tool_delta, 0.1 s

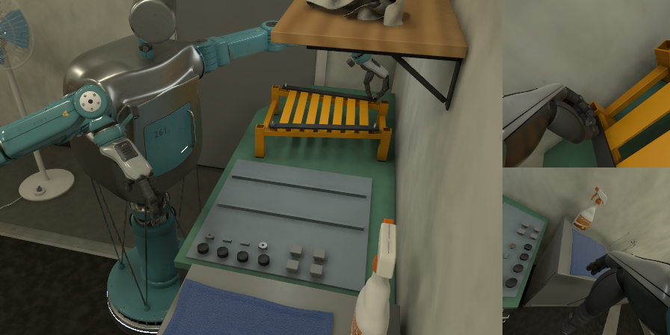R -238 589 741, 0 100 0, 69 0 -73, 96, tips 15 -12 123, 21 106 124, 4 106 125. L 454 708 1505, 0 100 0, -99 0 16, 14, tips 16 -31 124, 24 -60 125, 7 -60 125. Base. Camera 852, 0 57 82, 100 1 0

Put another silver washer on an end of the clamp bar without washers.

R500500500i500500500 L500500503500500500486t500493498i499503499m500504498 B500500500
